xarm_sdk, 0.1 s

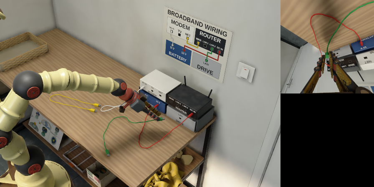R 656 9 149, 64 -18 -75, 26 96 -1, 14. Camera 24 -1048 1277, 36 69 -62, 89 -45 0
arm.set_servo_cartesian([656.1, 8.8, 149.4, -179.1, 41.6, 165.3])
arm.set_gripper_position(89)

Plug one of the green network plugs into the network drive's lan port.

arm.set_servo_cartesian([683.5, 7.6, 142.4, -178.9, 42.0, 174.4])
arm.set_gripper_position(0)
